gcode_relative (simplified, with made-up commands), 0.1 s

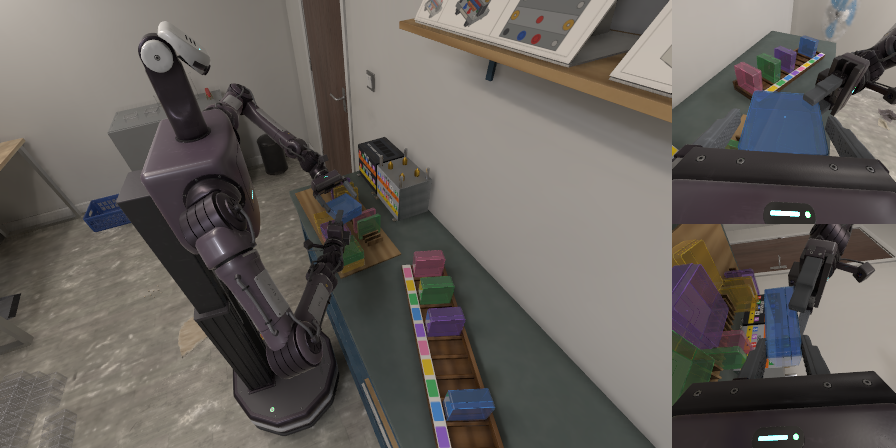R 390 70 204, 42 91 -1, 1 0 100, 42. L 412 133 228, 31 -86 -40, -94 -34 0, 110. Base. Camera 225 -732 943, 13 72 -68, 96 -27 -10

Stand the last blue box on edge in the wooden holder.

T1 G91 G1 X0.9 Y-1.4 Z-0.1 A0.0 B0.0 C0.0 S37.5
T2 G91 G1 X-0.6 Y0.5 Z1.8
